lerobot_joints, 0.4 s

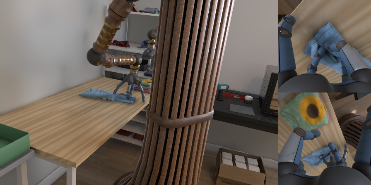R joints 49 91 -127 111 75 -55 -75, 575 -270 984, 0 0 -100, -78 62 0, 43, tips 0 -31 179, 144 0 159, 0 32 179, -146 0 157. L joints 26 34 -99 91 31 -94 24, 467 -33 815, -1 14 -99, -67 73 11, 0, tips 0 11 177, 115 0 177, 0 -8 176, -115 0 177. Torso joints 555. Base. Camera -981 888 1427, 78 -54 -32, -54 -83 9
{"right_j1.pos": 49.1, "right_j2.pos": 90.5, "right_j3.pos": -127.1, "right_j4.pos": 110.9, "right_j5.pos": 75.2, "right_j6.pos": -55.4, "right_j7.pos": -75.1, "right_grip.pos": 22, "right_thumb_x.pos": 0.0, "right_thumb_y.pos": -31.5, "right_thumb_z.pos": 178.8, "right_index_x.pos": 144.3, "right_index_y.pos": 0.0, "right_index_z.pos": 159.2, "right_middle_x.pos": -0.1, "right_middle_y.pos": 31.5, "right_middle_z.pos": 178.8, "right_ring_x.pos": -146.0, "right_ring_y.pos": 0.0, "right_ring_z.pos": 157.5, "left_j1.pos": 26.1, "left_j2.pos": 33.7, "left_j3.pos": -98.5, "left_j4.pos": 91.3, "left_j5.pos": 31.4, "left_j6.pos": -94.0, "left_j7.pos": 24.0, "left_grip.pos": 0, "left_thumb_x.pos": 0.0, "left_thumb_y.pos": 10.7, "left_thumb_z.pos": 176.9, "left_index_x.pos": 115.3, "left_index_y.pos": 0.0, "left_index_z.pos": 177.0, "left_middle_x.pos": -0.2, "left_middle_y.pos": -8.1, "left_middle_z.pos": 176.4, "left_ring_x.pos": -115.2, "left_ring_y.pos": 0.0, "left_ring_z.pos": 177.0, "t1.pos": 555.3, "forward.pos": 0.0, "left.pos": 0.0, "turn_left.pos": 0.0}

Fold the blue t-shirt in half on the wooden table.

{"right_j1.pos": 49.0, "right_j2.pos": 90.5, "right_j3.pos": -127.1, "right_j4.pos": 110.9, "right_j5.pos": 75.2, "right_j6.pos": -55.4, "right_j7.pos": -75.1, "right_grip.pos": 22, "right_thumb_x.pos": 0.0, "right_thumb_y.pos": -31.0, "right_thumb_z.pos": 178.8, "right_index_x.pos": 146.5, "right_index_y.pos": 0.0, "right_index_z.pos": 157.1, "right_middle_x.pos": 0.0, "right_middle_y.pos": 31.6, "right_middle_z.pos": 178.7, "right_ring_x.pos": -145.8, "right_ring_y.pos": 0.0, "right_ring_z.pos": 157.4, "left_j1.pos": 25.8, "left_j2.pos": 33.1, "left_j3.pos": -98.8, "left_j4.pos": 91.9, "left_j5.pos": 30.6, "left_j6.pos": -94.2, "left_j7.pos": 24.9, "left_grip.pos": 0, "left_thumb_x.pos": 0.0, "left_thumb_y.pos": -8.6, "left_thumb_z.pos": 163.8, "left_index_x.pos": 115.7, "left_index_y.pos": 0.0, "left_index_z.pos": 176.9, "left_middle_x.pos": -0.1, "left_middle_y.pos": 19.6, "left_middle_z.pos": 155.3, "left_ring_x.pos": -115.6, "left_ring_y.pos": 0.0, "left_ring_z.pos": 177.1, "t1.pos": 555.2, "forward.pos": 0.0, "left.pos": 0.0, "turn_left.pos": 0.0}
